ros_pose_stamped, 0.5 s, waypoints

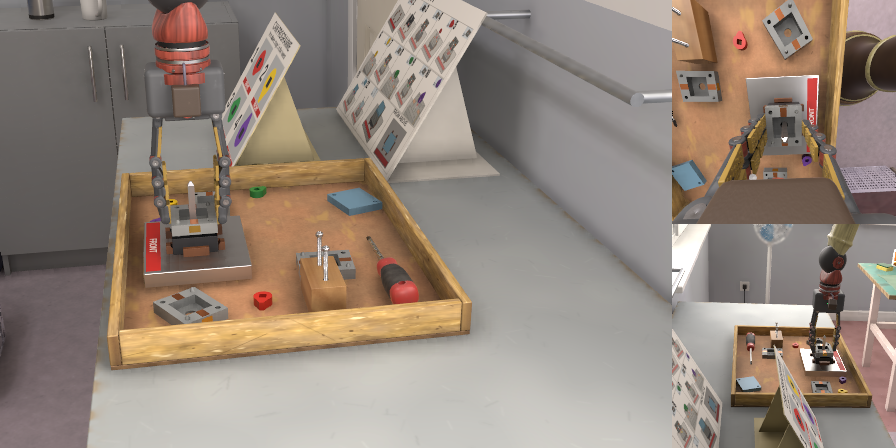R 492 188 80, 0 0 -100, -99 -14 0, 55. Base. Camera 616 -842 494, 5 92 -40, 100 -5 0
pose: {position: {x: 0.4918, y: 0.1883, z: 0.0795}, orientation: {x: 0.754, y: -0.657, z: 0.001, w: 0.002}}
gripper: {position: 0.0550}
base: {forward: 0.0000, left: 0.0000, turn_left: 0.000}

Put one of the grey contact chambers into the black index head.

pose: {position: {x: 0.4913, y: 0.1882, z: 0.0749}, orientation: {x: 0.754, y: -0.657, z: 0.001, w: 0.003}}
gripper: {position: 0.0801}
base: {forward: 0.0001, left: 0.0002, turn_left: 0.000}
